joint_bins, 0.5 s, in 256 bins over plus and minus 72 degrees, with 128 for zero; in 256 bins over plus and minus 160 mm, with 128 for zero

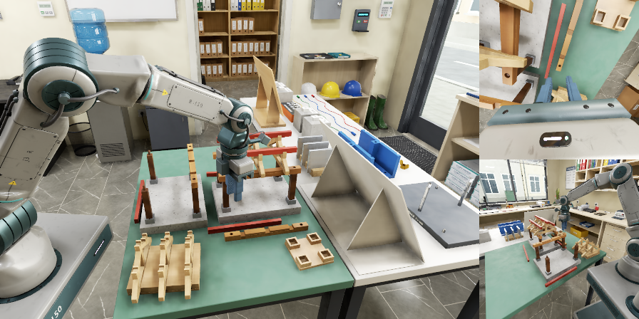R joints 5 33 40 93 -22 62 4, 546 208 162, -1 1 -100, 60 -80 -1, 27. Torso joints 525. Base. Camera 606 -452 637, -6 87 -49, 100 7 0

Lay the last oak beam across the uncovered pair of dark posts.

116 152 115 105 122 125 158 63 127 128 128 128
